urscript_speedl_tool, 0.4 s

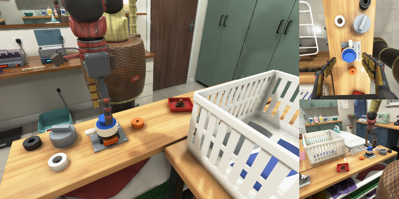R -134 274 386, 0 100 0, -47 0 88, 92. Camera 391, 1 52 85, 100 -1 0

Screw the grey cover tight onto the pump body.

speedl(in_tool([0.129, 0.060, -0.042, 0.01, 0.01, -0.33]), a=5)
rq_move(79)
